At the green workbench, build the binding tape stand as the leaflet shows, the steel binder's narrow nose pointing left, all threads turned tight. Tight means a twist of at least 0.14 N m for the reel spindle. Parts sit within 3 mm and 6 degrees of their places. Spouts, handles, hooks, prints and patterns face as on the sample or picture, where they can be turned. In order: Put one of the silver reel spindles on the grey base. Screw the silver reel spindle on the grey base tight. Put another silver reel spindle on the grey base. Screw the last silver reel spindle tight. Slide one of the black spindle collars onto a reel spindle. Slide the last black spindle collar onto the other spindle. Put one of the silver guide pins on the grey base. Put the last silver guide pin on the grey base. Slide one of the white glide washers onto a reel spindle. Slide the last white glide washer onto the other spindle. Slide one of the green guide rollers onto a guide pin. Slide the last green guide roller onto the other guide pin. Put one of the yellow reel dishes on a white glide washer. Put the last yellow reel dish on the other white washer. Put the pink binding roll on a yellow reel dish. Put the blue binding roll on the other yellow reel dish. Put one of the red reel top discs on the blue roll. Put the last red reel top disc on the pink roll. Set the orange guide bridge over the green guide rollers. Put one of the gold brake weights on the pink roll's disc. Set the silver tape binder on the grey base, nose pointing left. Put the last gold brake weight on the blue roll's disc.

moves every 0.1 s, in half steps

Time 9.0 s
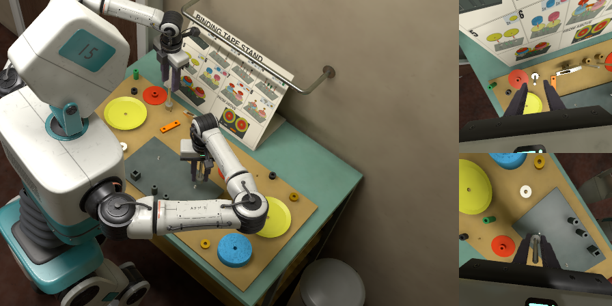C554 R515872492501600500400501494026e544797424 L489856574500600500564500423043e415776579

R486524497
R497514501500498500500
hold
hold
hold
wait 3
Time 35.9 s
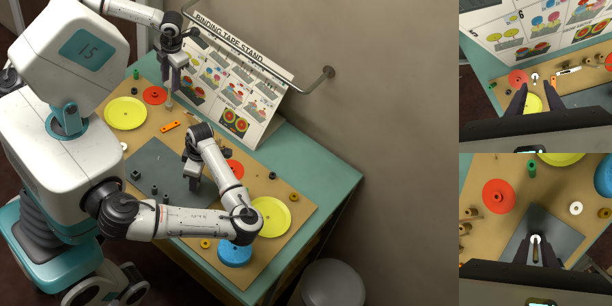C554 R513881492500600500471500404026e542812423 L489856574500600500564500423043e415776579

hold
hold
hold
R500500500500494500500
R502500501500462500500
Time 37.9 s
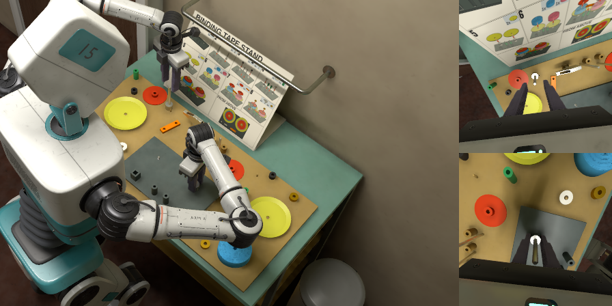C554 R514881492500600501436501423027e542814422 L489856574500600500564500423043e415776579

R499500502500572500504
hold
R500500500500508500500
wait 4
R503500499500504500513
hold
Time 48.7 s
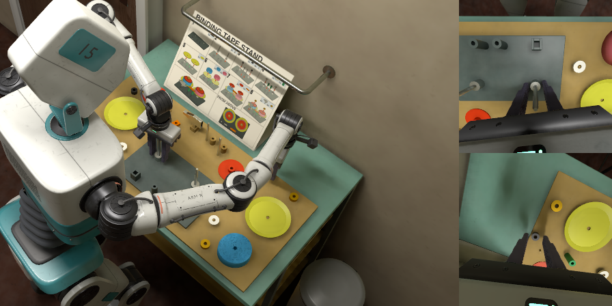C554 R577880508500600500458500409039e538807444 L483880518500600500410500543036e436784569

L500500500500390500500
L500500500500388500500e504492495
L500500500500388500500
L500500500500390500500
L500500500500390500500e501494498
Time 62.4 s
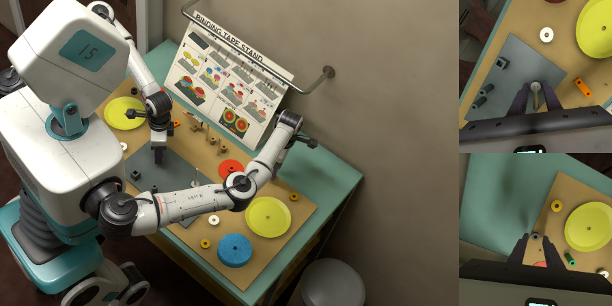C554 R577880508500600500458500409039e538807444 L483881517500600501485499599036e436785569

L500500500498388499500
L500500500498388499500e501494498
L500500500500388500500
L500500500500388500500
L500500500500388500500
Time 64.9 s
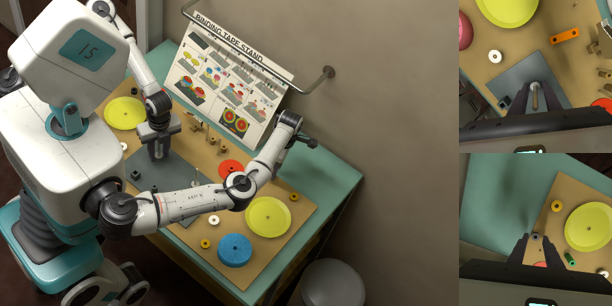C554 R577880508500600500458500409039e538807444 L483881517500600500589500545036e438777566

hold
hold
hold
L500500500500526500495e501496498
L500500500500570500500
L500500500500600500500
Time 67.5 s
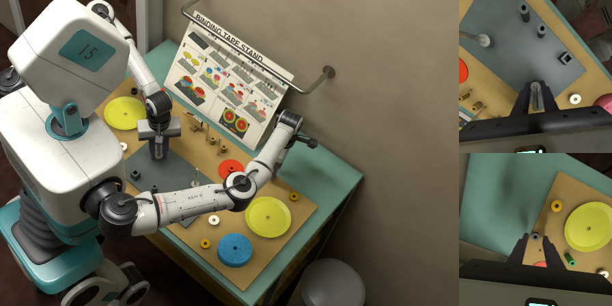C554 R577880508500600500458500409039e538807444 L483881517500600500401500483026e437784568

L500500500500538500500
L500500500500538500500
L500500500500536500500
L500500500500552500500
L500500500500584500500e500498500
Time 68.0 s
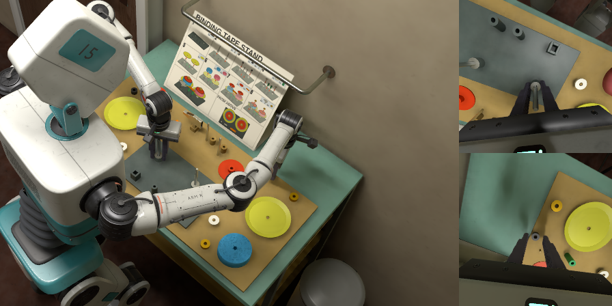C554 R577880508500600500458500409039e538807444 L483881517500600500403500523026e436785569

L500500500500604500500
L500500500500610500500
L500500500500612500500
L500500500500612500500
L500500500500612500500e500498500
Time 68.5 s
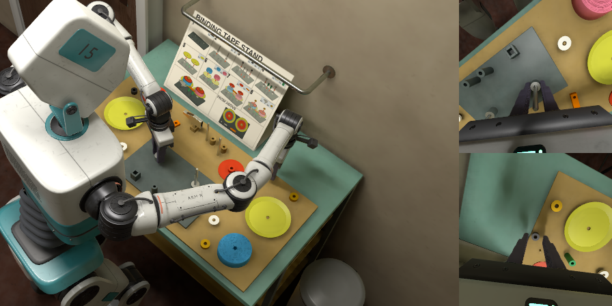C554 R577880508500600500458500409039e538807444 L483881517500600500468500595026e436786569

L500500500500612500500
L500500500500596500500
L500500500500458500500
hold
hold
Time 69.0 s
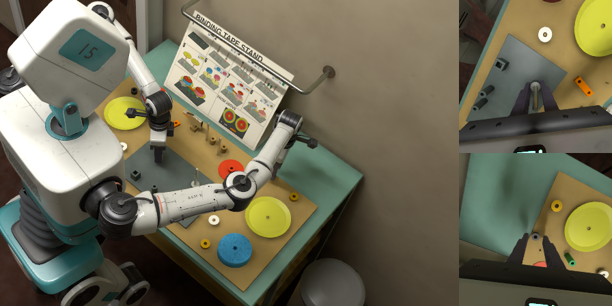C554 R577880508500600500458500409039e538807444 L483881517500600500493500600026e436786569

hold
hold
L500500500500546500500
L500500500500590500500
L500500500500606500500e500500500
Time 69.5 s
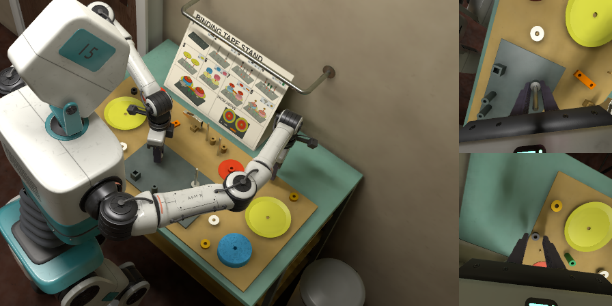C554 R577880508500600500458500409039e538807444 L483881517500600500523500597026e436786569

L500500500500600500500
L500500500500566500500
hold
hold
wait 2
L500500500500502500513
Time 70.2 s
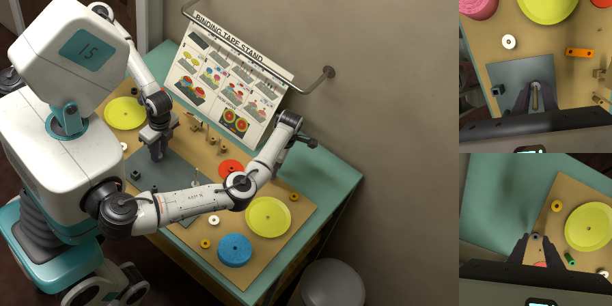C554 R577880508500600500458500409039e538807444 L483881517500600500565500576026e436786569

hold
hold
hold
hold
hold
R500514500
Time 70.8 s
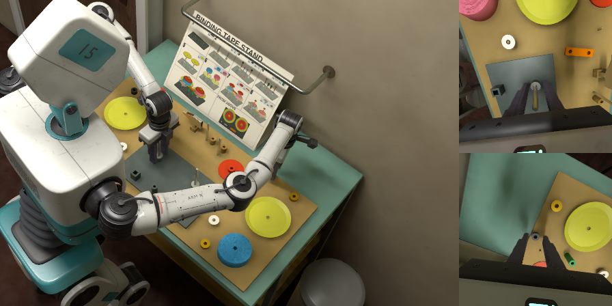C554 R577880508500600500458500409039e538807444 L483881517500600500565500576039e436786569

R500530500
R498532499
R499522502500500500480
R500510500
R500504500
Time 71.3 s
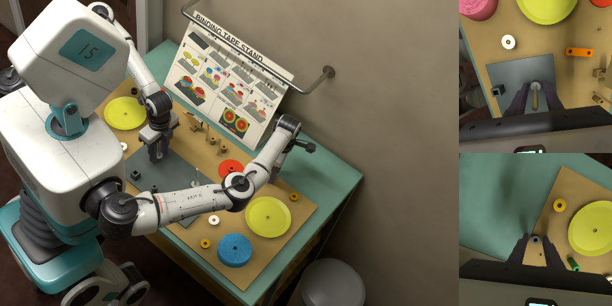C554 R577886508500600500458500409039e537810445 L483881517500600500565500576039e436786569

hold
hold
hold
R500498500500500500497 L500498500
R500492500 L500486500
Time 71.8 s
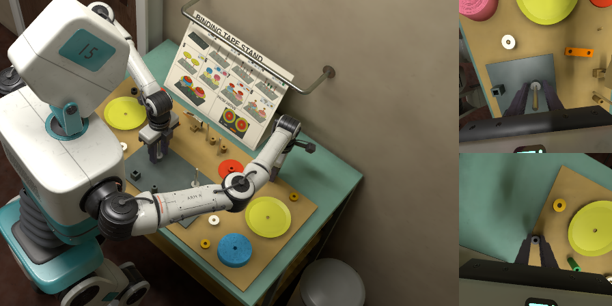C554 R577886508500600500458500409021e537810445 L483880517500600500565500576039e436786569

R498486499 L500470500
R491476497 L500442500
R479468495500498500500 L500416500e482450502
R463462489500496500500 L499398504500498500500e477440500
R450460487500496500500 L495396513500492500494
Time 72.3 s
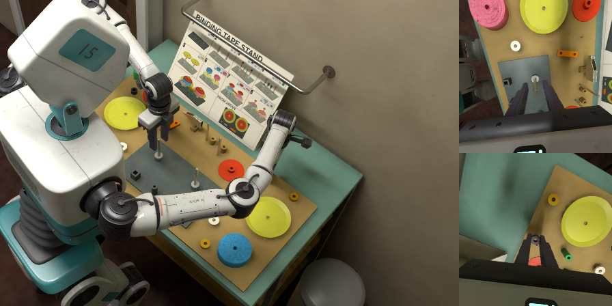C554 R571878506500600500459500409021e540807439 L483860518500600500564500577039e432776570

R440458483500496500500 L484418539500480500500
R434458483499496502500 L475446565500466500500
R432460483499494502500 L470478581499458502500
R432462483499494502500 L467502588501454503500
R432462483499494502500 L466518590502452501500e433510528
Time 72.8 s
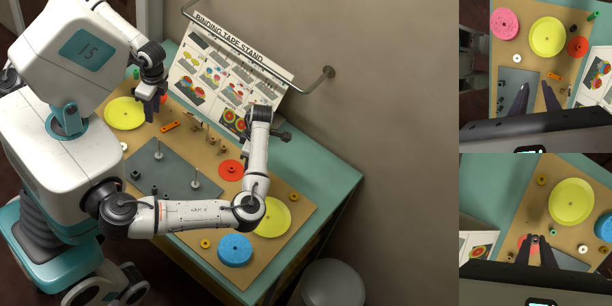C554 R553867502501600501464501407021e543804428 L476851538500600500533500594033e415772577

R430464482499494502500 L465524589500452500500e430510524
R428466481499494502500 L467532588500454500500
R428466481499494502500 L468538586502454501500
R428468481499494502500 L468542586502454501500
R428470481499494502500 L468542584500456500500
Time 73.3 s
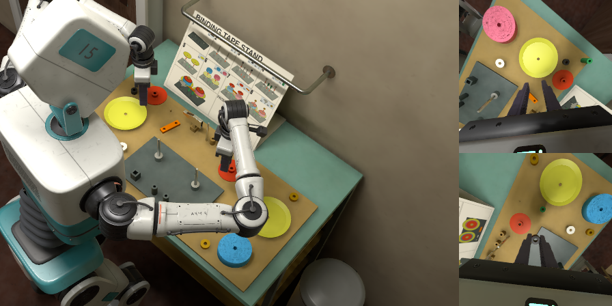C554 R536859497501600501469501405021e544801423 L468859559500600500494500600033e398778583

R430472482497496501500 L468546584500456500500e455520508
R434476483497496501500 L469548582502456501500
R439482485499494502500 L470550579502458501500
R448488486 L472552575502462501500
R457494489499496502500 L476546564500468500500
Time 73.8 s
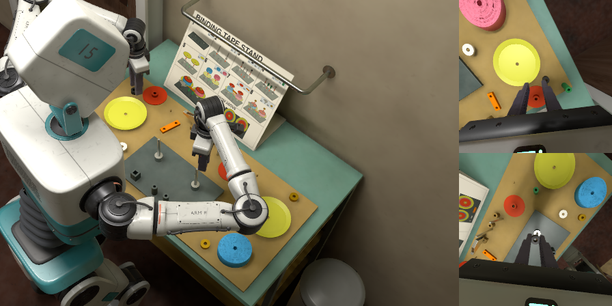C554 R517853493500600501473501404021e544799423 L459874583500600500453500588033e388784585

R468502493 L483538549500474500500
R482506496 L489530530503482499500
R492510497 L494520517503492499500
L497510508
L499502502500498500500
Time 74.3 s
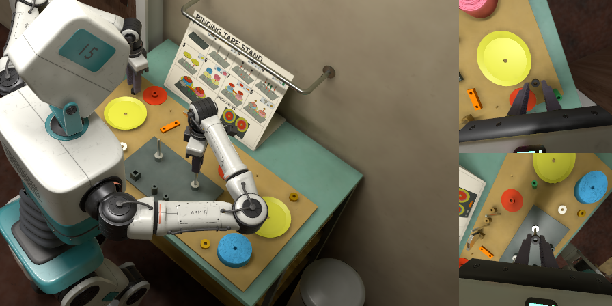C554 R514854492500600500474500403021e544800424 L457880589500600500443500582033e386788585

L500500500
hold
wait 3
R502508501 L500502500
R503520499 L500504500
R501530498 L500508500
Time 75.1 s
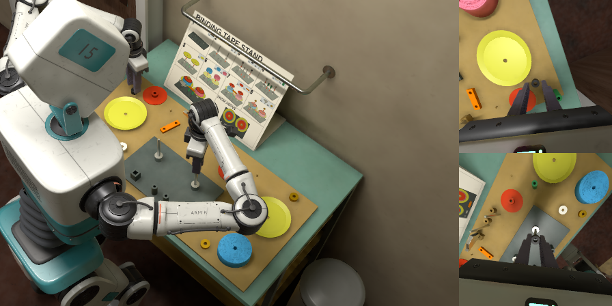C554 R514856492500600500474500403021e544801424 L457881589500600500443500582033e386788585

R500538500 L500512500
R502556501 L500516500
R500570500 L500516500
R500570500 L500516500
R500560500 L500512500
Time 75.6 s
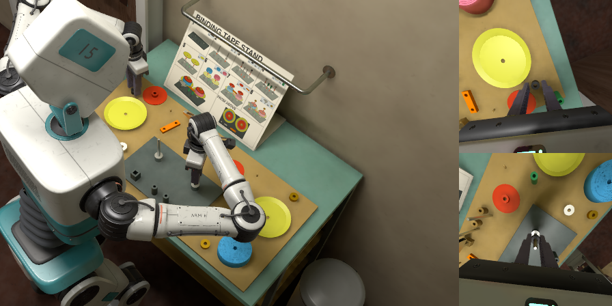C554 R514871492500600500474500403021e543808423 L457884589500600500442500582033e387790585

R500542500 L500508500
R500524500 L501506498
R500512500 L500504500
R500506500500500500514 L500504500500502500486
hold
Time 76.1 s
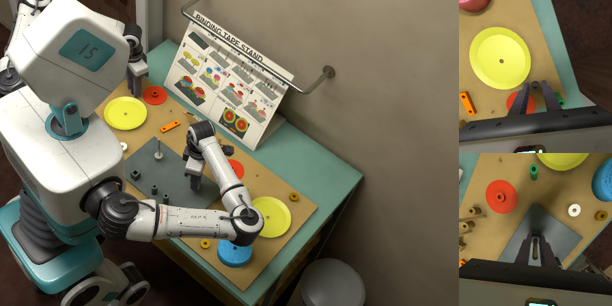C554 R514878492500600500474500403021e542812422 L457886589500600500443500582033e387790586

hold
hold
L500500500500500500495
hold
R500498500 L500498500
R500490500 L500486500
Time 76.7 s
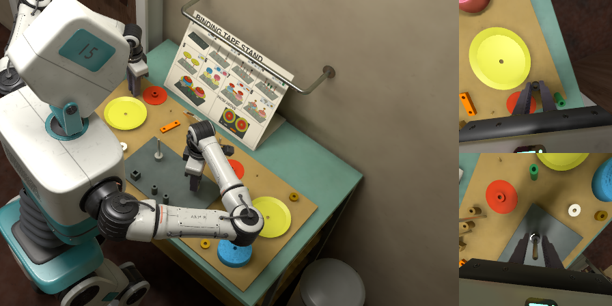C554 R514878492500600500474500403035e542811422 L457886589500600500443500582022e387790586

R500478500e504480501 L501470496
R500460500e506474502 L507450479500498500500e501474498
R500440500 L517434457
R500422500 L526432431499498502500
R501410503 L533438412499496502500
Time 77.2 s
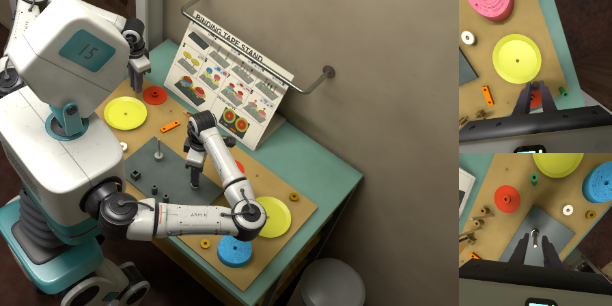C554 R514865492500600500474500403035e543805423 L460872580500600500442500581022e388784585

R509414518500498500500 L537448401
R517428536500496500494 L540454397500496500500e556464490
R529452557498496499500 L539460395
R539478575498496499500 L541464394498496499500
R542502585500494500500 L542468392
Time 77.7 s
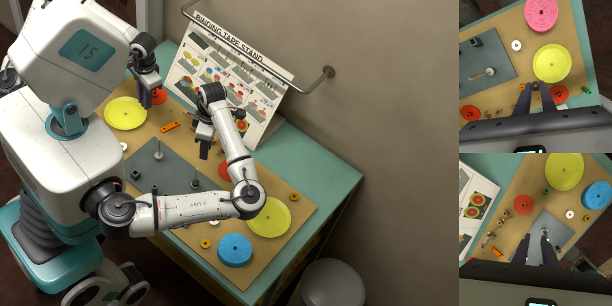C554 R520848504500600500477500403029e542796434 L470860552500600501439499579022e404775581

R544520585502494501500 L542470392498496499500e578470470
R541530578503494499500 L539474393498496499500e578470464
R536534568503494499500 L537478399e575476461
R528536554 L532486414498498499500e564484461
R522534541501498498500 L526494431498496499500
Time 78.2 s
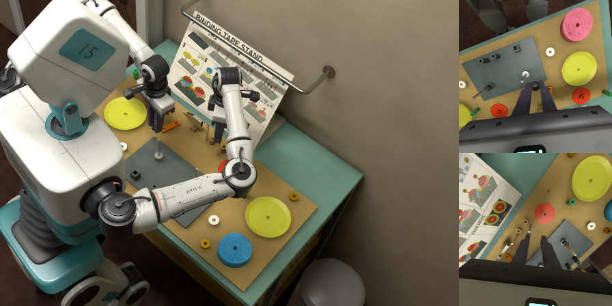C554 R530855523499600500482499402029e537798449 L481853524500600501437499577022e425768571

R513526524 L518500453
R506516513 L511504474
R502510505 L504504489
R502504501
hold
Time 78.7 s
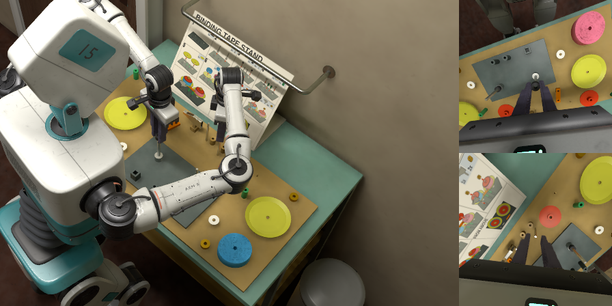C554 R532859527499600500482500402029e535799452 L483854517500600500436500577022e431768568

hold
hold
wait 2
R500504500 L500510500
R500510500 L500520500
R500518500 L500530500
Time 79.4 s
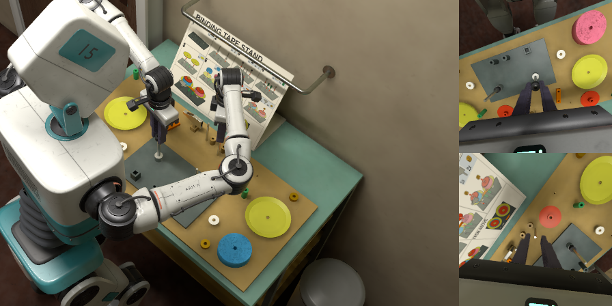C554 R532860526500600500482500402029e535800452 L483855517500600500436500577022e431769568

R498526499 L500538500
R499534502 L500554500
R500536500 L500568500
R500536500 L500570500
R500530500 L500560500e517522495
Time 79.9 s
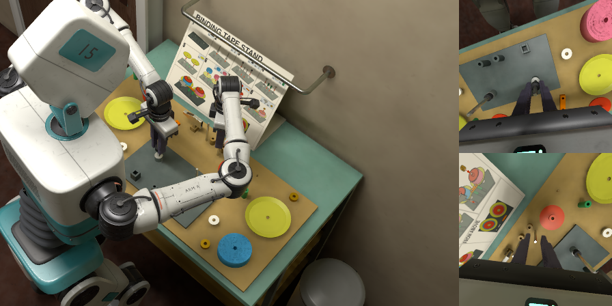C554 R532869526500600500482500402029e535804452 L483871517500600500436500577022e435777568

R500524500 L500542500e512516496
R500518500 L500524500
R500510500 L500512500
R500504500501500498471 L500504500500500500513
R500502500 L500502500
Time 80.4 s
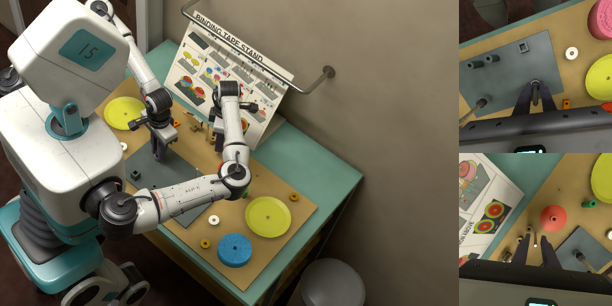C554 R532873526500600500482500402029e535806451 L483878517500600500436500577022e436780568

hold
hold
hold
hold
L500498500
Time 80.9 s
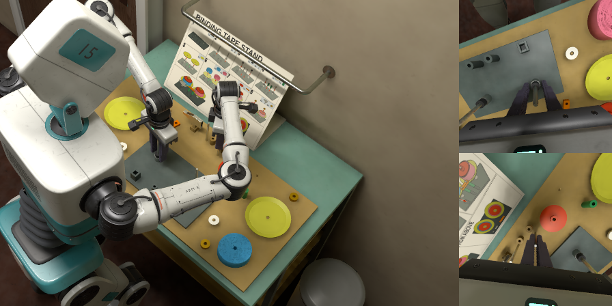C554 R532873526500600500482500402006e535806451 L483878517500600500436500577035e436780568

L500488500
L500472500
L500448500
R500498500 L500428500
R500486500 L501414503
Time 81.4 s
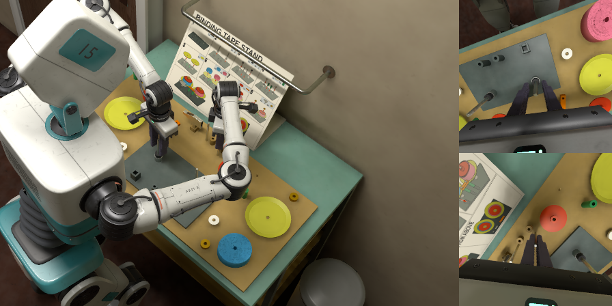C554 R532873526500600500482500402006e535806451 L483867517500600500436500577035e434775568

R497470497 L501408509500500500490
R487450483500498500500 L503418533e466462507
R472434465500496500500 L506438561
R454436444499494502500 L509462584
R437448425499492502500 L510480592
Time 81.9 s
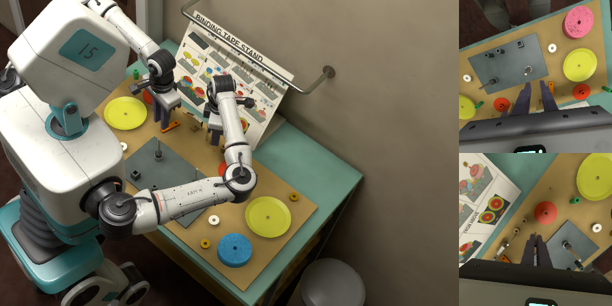C554 R526860519501600501485501401006e538801445 L485848529500600500436500577025e424768572

R429464412497490501500 L509498584
R427476407497490501500 L507510564
R425488406497492501500 L505516540
R425496406497492503500 L502516520
R426502408497490503500 L501508509
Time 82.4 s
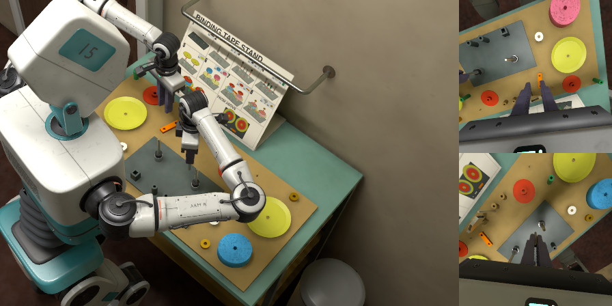C554 R506854495501600501494501400006e543800431 L486850544500600500436500577025e419772576

R428508414497490501500 L501502503
R441514426497492501500
R454518444
R472520465499498504500
R486518485499498502500
